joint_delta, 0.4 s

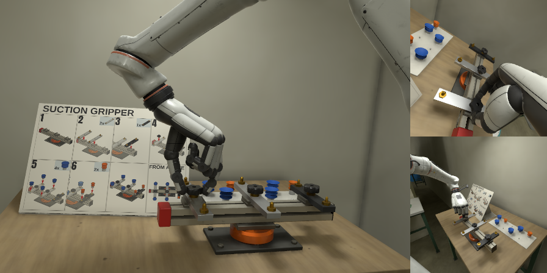R joints -17 31 87 -59 113 109, 573 51 130, 0 0 -100, -56 -83 0, 16, tips 16 41 176, 22 92 177, 9 63 90, -14 60 80, -31 59 72. Torso joints 535. Base. Camera -34 497 363, 78 -60 -16, -60 -80 6

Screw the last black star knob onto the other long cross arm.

R505509486503522510486t503506499i501494499m500501499r500501500l501500500 B500500500
